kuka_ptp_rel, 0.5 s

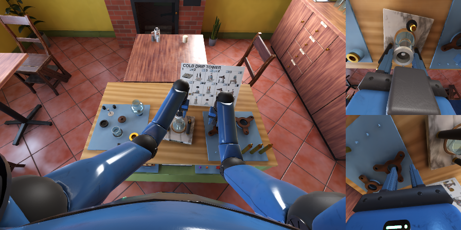R joints 0 20 82 0 -102 14, 557 -217 144, 0 0 -100, 25 97 0, 35. L joints -24 34 66 -1 -100 15, 585 -8 183, 0 1 -100, -16 -99 -1, 53. Torso joints 784. Base. Head 3 57. Camera 99 3 917, 54 3 -84, 5 -100 0

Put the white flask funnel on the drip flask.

R: PTP_REL {A1 0.09, A2 -0.14, A3 0.26, A4 0.04, A5 -0.07, A6 -0.08}
L: PTP_REL {A1 -0.59, A2 -0.20, A3 -4.90, A4 0.20, A5 5.14, A6 0.67}
L: GRIP(42.8)
